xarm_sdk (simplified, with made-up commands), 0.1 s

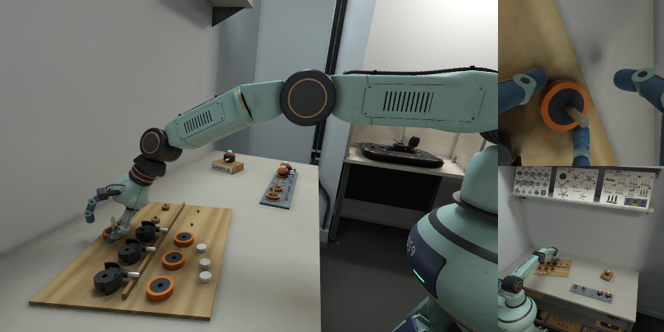R 800 85 38, 47 23 -85, 75 -60 26, 69, tips 0 -43 146, 37 21 147, -37 22 147. Base. Camera 341 527 391, 23 -93 -29, -96 -26 9
arm.set_servo_cartesian([799.8, 85.0, 38.3, 163.2, -27.2, 59.1])
arm.set_gripper_position(415)
arm.move_thumb(0.0, -43.2, 146.2)
arm.move_index(36.7, 21.1, 146.5)
arm.move_middle(-36.8, 21.6, 146.7)
base.move(0.0, 0.0, 0.0)

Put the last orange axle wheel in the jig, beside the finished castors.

arm.set_servo_cartesian([799.9, 84.8, 38.4, 163.2, -27.2, 59.1])
arm.set_gripper_position(341)
arm.move_thumb(0.0, -35.2, 146.2)
arm.move_index(29.1, 16.6, 146.5)
arm.move_middle(-29.3, 17.1, 146.7)
